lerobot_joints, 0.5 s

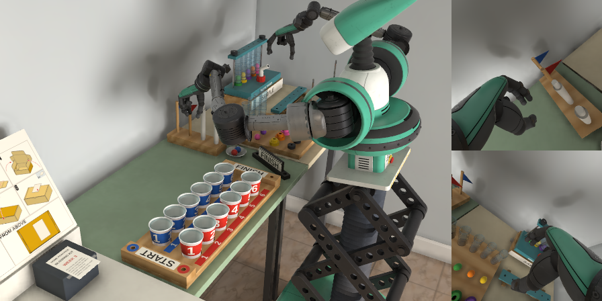R joints 52 93 -29 110 84 -66 20, 491 -422 309, 6 -1 -100, 100 0 6, 82, tips 15 -1 124, 24 95 125, 6 95 126, -10 41 66, -22 39 60. L joints 82 18 -72 77 44 -75 51, 637 11 177, -1 0 -100, -100 10 1, 27, tips 15 -25 124, 24 -67 125, 6 -67 125, -10 -40 66, -21 -39 59. Torso joints 239. Base. Camera -322 1481 998, 42 -76 -49, -87 -50 2
{"right_j1.pos": 51.8, "right_j2.pos": 92.8, "right_j3.pos": -28.7, "right_j4.pos": 110.0, "right_j5.pos": 83.7, "right_j6.pos": -66.0, "right_j7.pos": 20.3, "right_grip.pos": 85, "right_thumb_x.pos": 15.0, "right_thumb_y.pos": -1.4, "right_thumb_z.pos": 124.2, "right_index_x.pos": 23.8, "right_index_y.pos": 95.5, "right_index_z.pos": 125.2, "right_middle_x.pos": 6.2, "right_middle_y.pos": 95.0, "right_middle_z.pos": 125.7, "right_ring_x.pos": -9.7, "right_ring_y.pos": 40.6, "right_ring_z.pos": 65.9, "right_little_x.pos": -21.6, "right_little_y.pos": 39.4, "right_little_z.pos": 59.5, "left_j1.pos": 81.9, "left_j2.pos": 18.1, "left_j3.pos": -71.5, "left_j4.pos": 76.9, "left_j5.pos": 44.3, "left_j6.pos": -75.4, "left_j7.pos": 50.5, "left_grip.pos": 28, "left_thumb_x.pos": 15.0, "left_thumb_y.pos": -25.5, "left_thumb_z.pos": 123.7, "left_index_x.pos": 23.7, "left_index_y.pos": -67.2, "left_index_z.pos": 124.9, "left_middle_x.pos": 5.9, "left_middle_y.pos": -67.4, "left_middle_z.pos": 124.7, "left_ring_x.pos": -10.0, "left_ring_y.pos": -40.1, "left_ring_z.pos": 65.5, "left_little_x.pos": -21.1, "left_little_y.pos": -38.9, "left_little_z.pos": 59.4, "t1.pos": 238.5, "forward.pos": 0.0, "left.pos": 0.0, "turn_left.pos": 0.0}

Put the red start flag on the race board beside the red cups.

{"right_j1.pos": 52.1, "right_j2.pos": 92.7, "right_j3.pos": -28.4, "right_j4.pos": 110.1, "right_j5.pos": 83.8, "right_j6.pos": -66.4, "right_j7.pos": 20.3, "right_grip.pos": 86, "right_thumb_x.pos": 14.9, "right_thumb_y.pos": -1.4, "right_thumb_z.pos": 124.1, "right_index_x.pos": 23.8, "right_index_y.pos": 95.3, "right_index_z.pos": 125.8, "right_middle_x.pos": 6.2, "right_middle_y.pos": 95.2, "right_middle_z.pos": 125.7, "right_ring_x.pos": -9.7, "right_ring_y.pos": 40.6, "right_ring_z.pos": 65.5, "right_little_x.pos": -21.5, "right_little_y.pos": 39.4, "right_little_z.pos": 59.6, "left_j1.pos": 91.3, "left_j2.pos": -5.1, "left_j3.pos": -72.9, "left_j4.pos": 39.1, "left_j5.pos": 49.6, "left_j6.pos": -65.8, "left_j7.pos": 39.1, "left_grip.pos": 29, "left_thumb_x.pos": 15.2, "left_thumb_y.pos": -25.1, "left_thumb_z.pos": 125.1, "left_index_x.pos": 23.7, "left_index_y.pos": -68.0, "left_index_z.pos": 125.3, "left_middle_x.pos": 5.9, "left_middle_y.pos": -68.4, "left_middle_z.pos": 125.0, "left_ring_x.pos": -10.1, "left_ring_y.pos": -40.2, "left_ring_z.pos": 66.2, "left_little_x.pos": -20.7, "left_little_y.pos": -38.8, "left_little_z.pos": 59.5, "t1.pos": 236.9, "forward.pos": 0.0, "left.pos": 0.0, "turn_left.pos": 0.0}
